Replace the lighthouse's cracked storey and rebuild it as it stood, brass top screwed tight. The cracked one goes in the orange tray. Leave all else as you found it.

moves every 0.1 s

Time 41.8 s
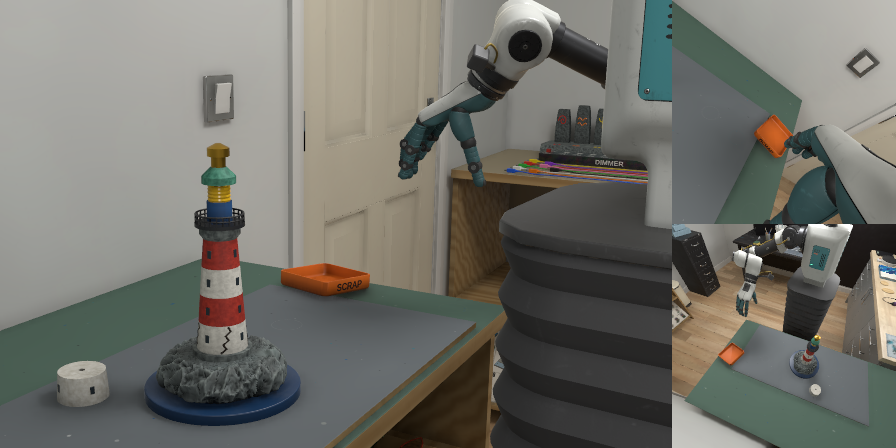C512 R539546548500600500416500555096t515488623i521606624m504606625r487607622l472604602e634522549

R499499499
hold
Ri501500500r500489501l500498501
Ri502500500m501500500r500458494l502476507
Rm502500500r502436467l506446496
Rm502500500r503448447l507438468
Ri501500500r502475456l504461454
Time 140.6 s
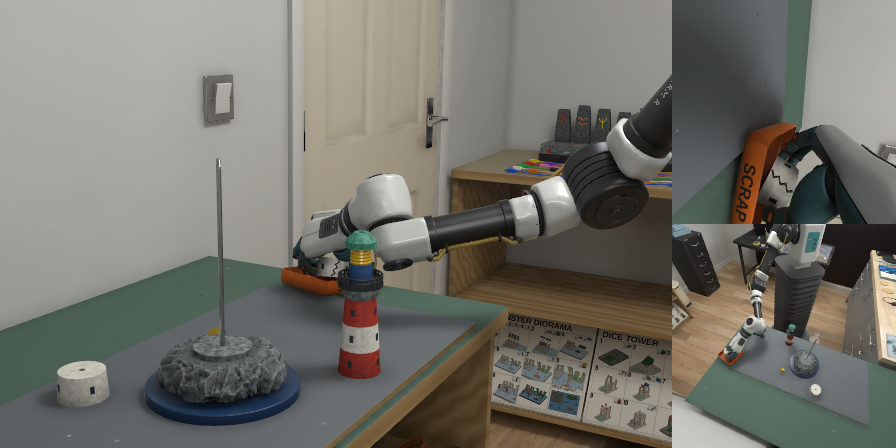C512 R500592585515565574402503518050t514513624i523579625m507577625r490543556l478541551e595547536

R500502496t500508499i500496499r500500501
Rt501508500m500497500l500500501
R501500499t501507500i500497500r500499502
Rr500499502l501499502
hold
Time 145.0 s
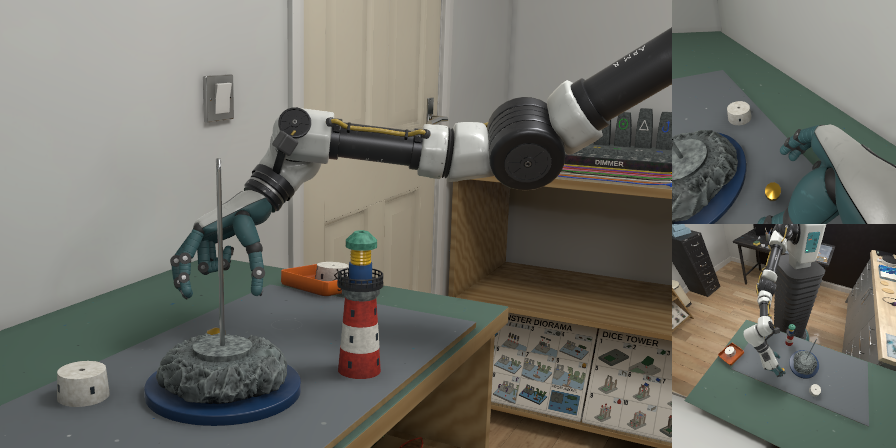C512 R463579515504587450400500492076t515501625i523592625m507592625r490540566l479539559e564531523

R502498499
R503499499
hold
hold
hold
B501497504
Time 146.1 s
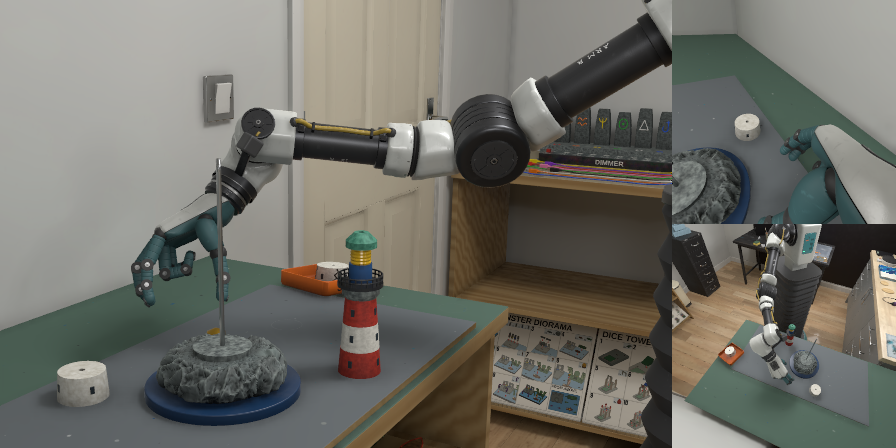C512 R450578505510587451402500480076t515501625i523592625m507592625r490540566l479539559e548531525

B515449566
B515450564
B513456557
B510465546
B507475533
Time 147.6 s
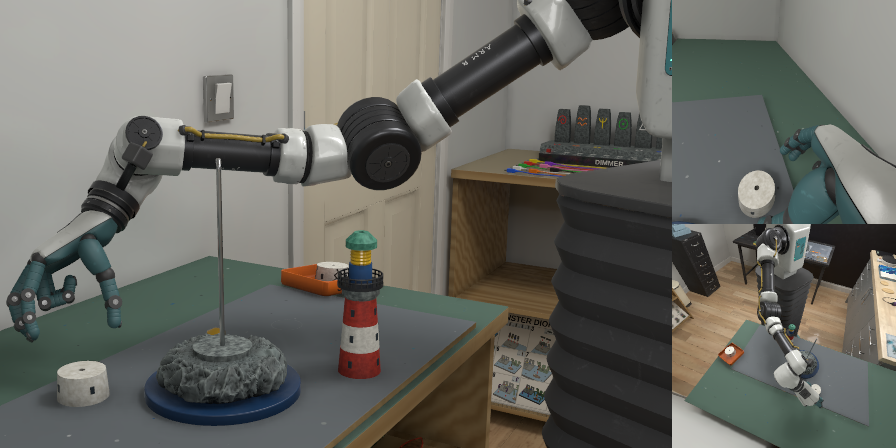C512 R425579480522587455410500457076t515501625i523592625m507592625r490540566l479539559e516532524

hold
R504506496t500504500i500496500m500496500
R505514491
R507522487
R508523485t500502500
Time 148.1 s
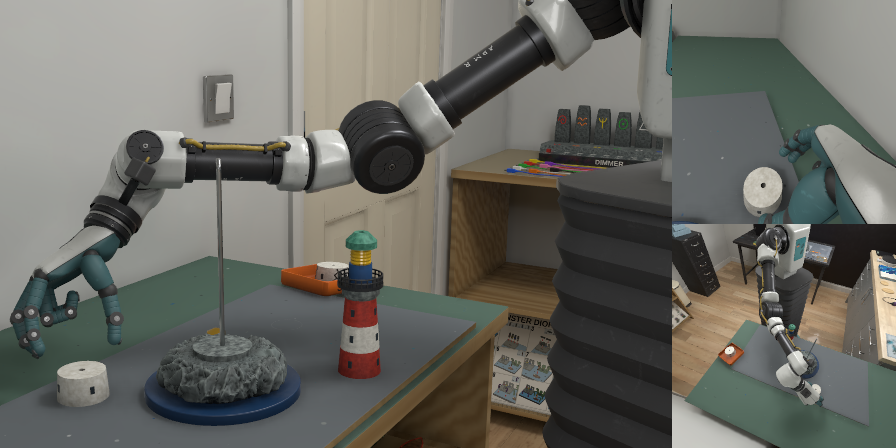C512 R426585477522587455410500457069t515504625i523589625m507588625r490540566l479539559e517533521

R508521488500500500500t500503500i500498500m500498500r500500498l500500498
R507514491t500501500i500499500m500499500r499500500l500500501
R504506496t500503500i500497500m500498500r500500498l500500499
Rt500499500i500501500m500501500r500500501l500500501
R502498500
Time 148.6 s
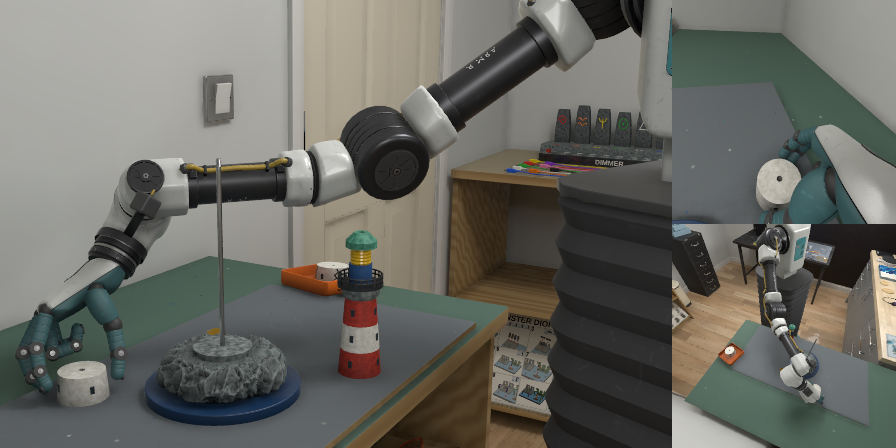C512 R428592474522587455410500457065t515507625i523587625m507587625r490540565l479539559e517534517

Rt500499500
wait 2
Rt500504500i500495500m500495500
R501498500
Ri500495500m500495500
Rt500503500i500495500m500495500
Rt500504500i500495500m500495500
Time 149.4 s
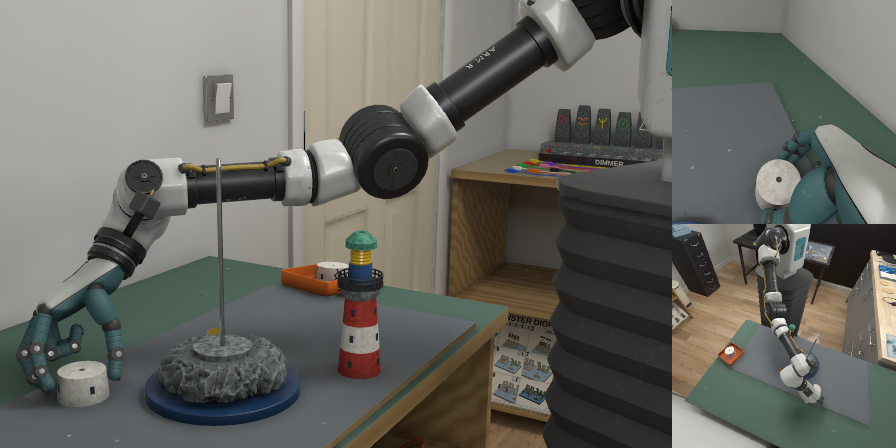C512 R428592473522587455410500457057t515510625i523582625m507582625r490540566l479539559e517533517

Ri500495500m500495500
Rt500504500i500495500m500495500
Rt500498500i500495500m500495500
Rt500503500i500499500m500499500
Rt500512499i500496500m500496499r500500498l500500499
Rt501522497i500493499m500493498r500500497l501500497
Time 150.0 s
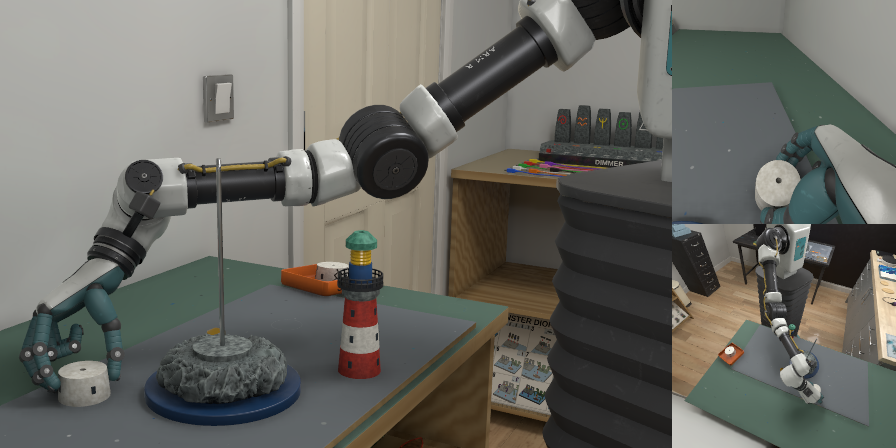C512 R428592473522587455410500457050t515511625i523577626m507577625r490540566l479539559e517533517

Rt501523496i499491498m499491497
R502493500t502524496i499488498m499488497r500500497
R502485499i499487498r500500497l500500498
R503470500500498500500l500500498
R505452500500496500500r500500497l500501498
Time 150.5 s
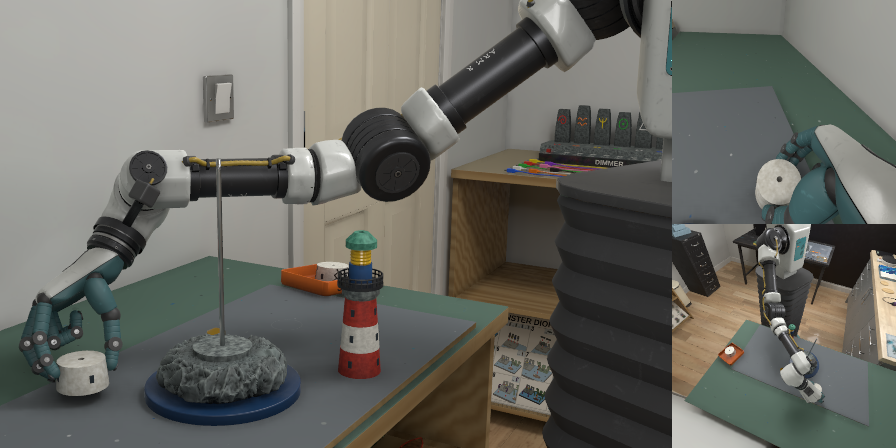C512 R428587473522587455410500456048t515514625i524576625m506577625r490540561l479540555e518535519

R506438501500494500500
R509431500499492500500r500501497l500501498
R512429500499491500500
R515428501500490500500
R520430501500490499500r500501498l500501498
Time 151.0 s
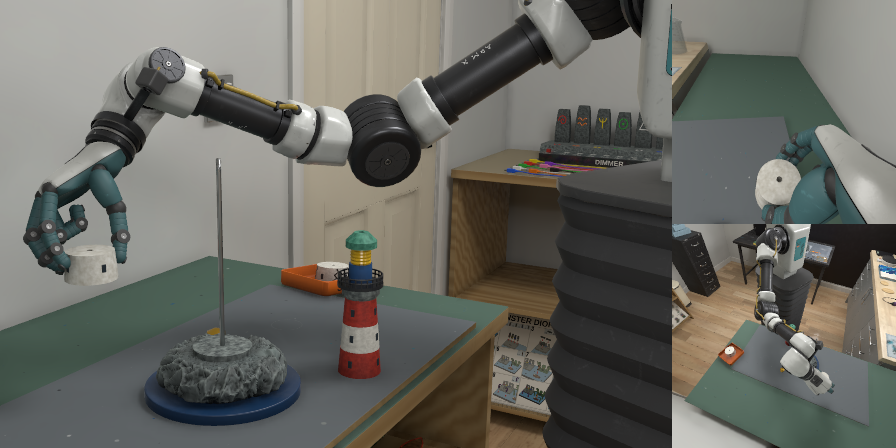C512 R433554474528587459417500444048t515514625i524576626m506577625r490541558l479541553e516530528

R526431501500490499500
R534436502499491499500
R543441504499491500500i498488498r499502499
R550455505499491500500
R556469506500491500500
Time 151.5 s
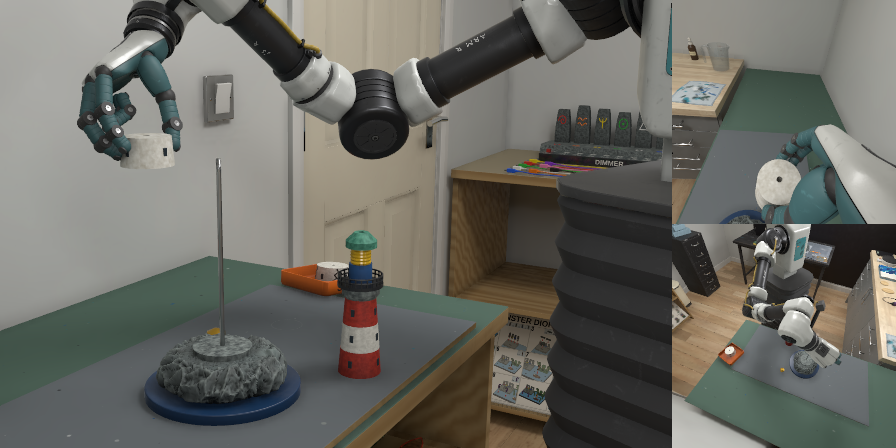C512 R452524476533587463427499432048t515514625i524576625m506577625r490543556l478542551e515523543

R551485504500492499500
R537497502500494498500
R520501500499497498500
R508500499
R502499499
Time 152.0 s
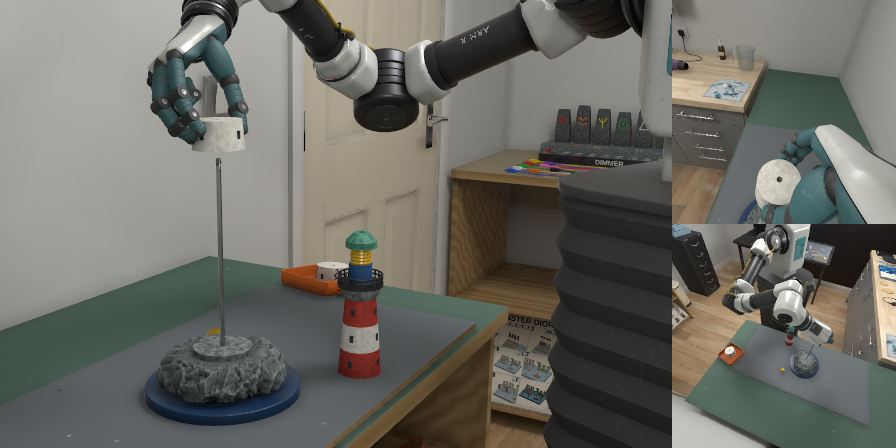C512 R468521477537587466433500426048t516514625i523576625m506576625r490543556l478542551e520517559

hold
hold
hold
hold
R500498499
hold
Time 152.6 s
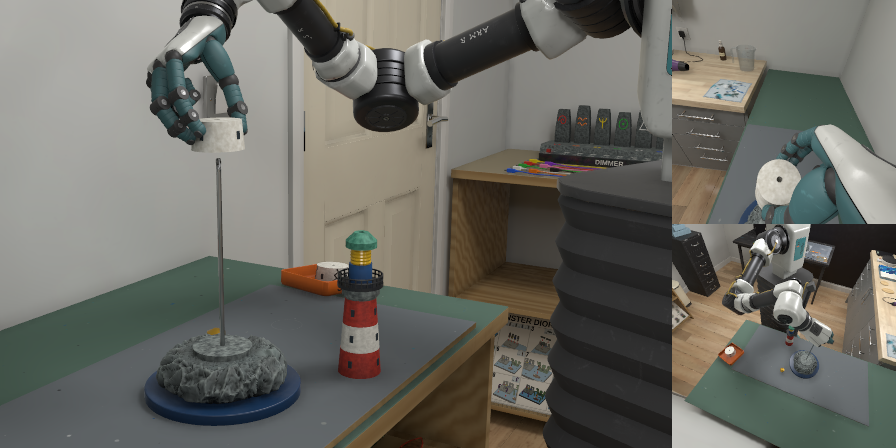C512 R468521477537586466433500426048t516514625i523576625m506576625r490543556l478542551e520517559

hold
hold
R502499500501500502500
R502501500t500523496m501489498
R502502500501500502500
R501502499
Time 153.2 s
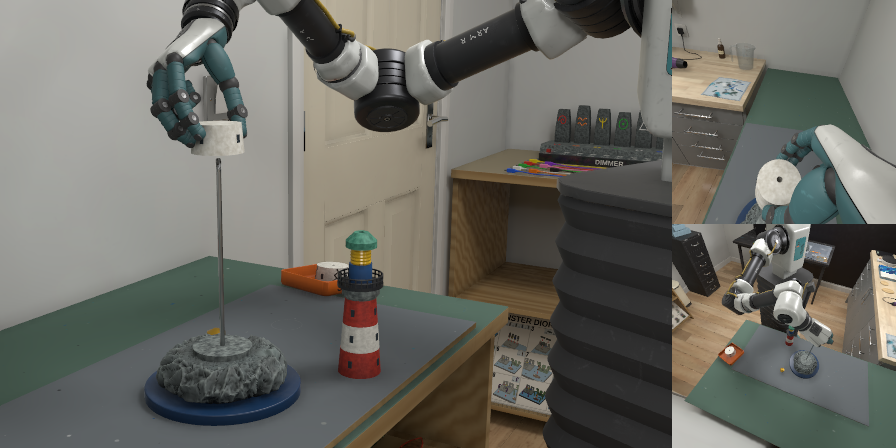C512 R468523477536587467433500426048t515514625i523576626m506577626r490543556l478542551e520517560

R501502499
R501503499
R501504499
R501505499
Rt503523496m500488497
